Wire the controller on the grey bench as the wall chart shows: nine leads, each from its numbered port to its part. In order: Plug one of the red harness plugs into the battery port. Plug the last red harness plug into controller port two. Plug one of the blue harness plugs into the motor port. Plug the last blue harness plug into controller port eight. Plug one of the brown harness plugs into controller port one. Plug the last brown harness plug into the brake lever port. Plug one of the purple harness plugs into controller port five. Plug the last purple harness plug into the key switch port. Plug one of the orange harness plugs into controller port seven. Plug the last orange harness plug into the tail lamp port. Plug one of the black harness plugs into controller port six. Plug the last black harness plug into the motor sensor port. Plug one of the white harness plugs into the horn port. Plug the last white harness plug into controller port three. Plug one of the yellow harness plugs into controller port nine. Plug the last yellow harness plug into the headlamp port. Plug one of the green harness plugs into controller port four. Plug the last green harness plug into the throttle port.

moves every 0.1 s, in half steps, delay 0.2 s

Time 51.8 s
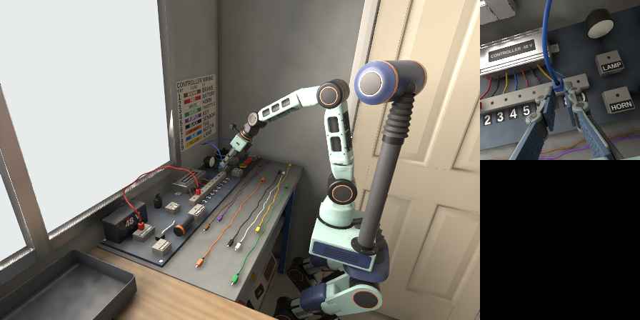C524 R480641558449583524541499591016e575541491

hold
hold
hold
hold
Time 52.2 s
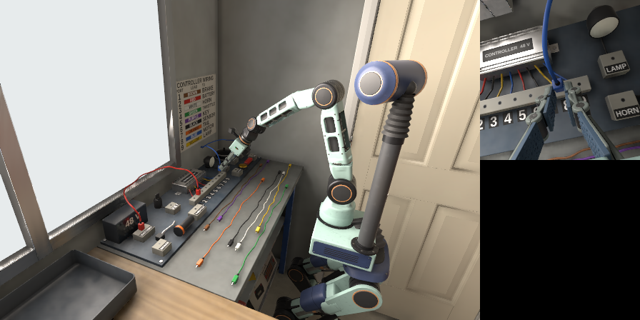C524 R478644559448582524540499592016e572542493

hold
hold
R497514501503500509500
R496526502506500519500
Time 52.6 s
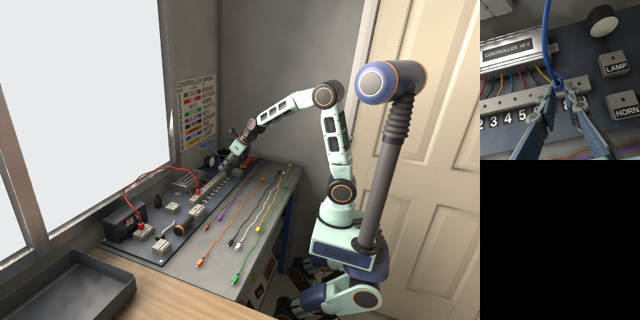C524 R478645559448582524540499592016e572542493

R498526506505502513500
R496520509
R495516504
R499512502
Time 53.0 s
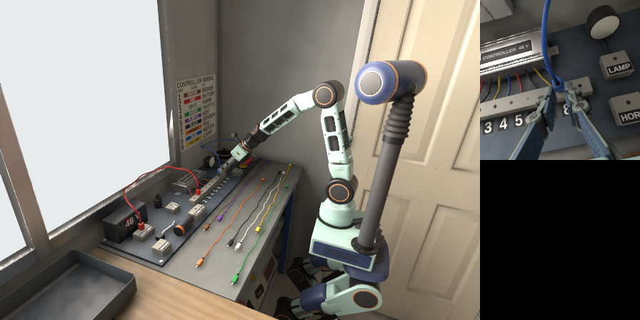C524 R477650560442577527541499591016e572542497

R503512499
hold
hold
R501498498
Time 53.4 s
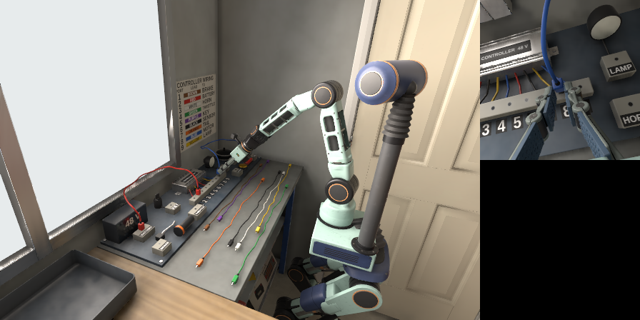C524 R477650560441576527541499591016e572542498

R501488498498500496500
R504486498497500491500
R507494497495500487500
R502506501495500489500
